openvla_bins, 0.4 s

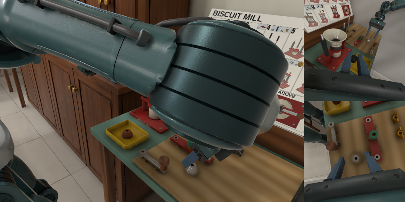R 113 150 586, -38 59 71, 72 -29 63, 56. L -126 -79 752, 81 58 -12, -42 41 -81, 17. Base. Camera 466, 3 -88 -47

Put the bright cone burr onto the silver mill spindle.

129 142 136 128 124 126 129 128 128 128 128 128 128 1 128 128 128
